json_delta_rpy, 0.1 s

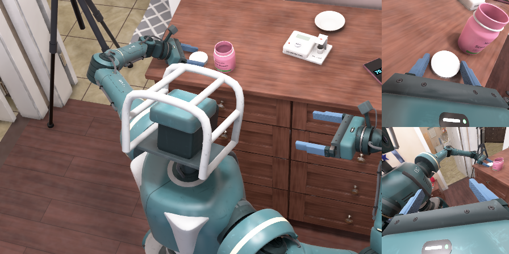R 342 -61 337, -47 87 -18, 88 44 -16, 110. L 451 627 15, 79 -29 -54, -35 -94 0, 74. Camera -298 -680 1458, 29 56 -77, 81 -57 -12

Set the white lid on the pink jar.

{"left": {"position": {"x": -0.3, "y": -0.4, "z": -0.1}, "rotation": {"roll": 0.1, "pitch": -0.2, "yaw": -0.2}, "grip": 0.63}}
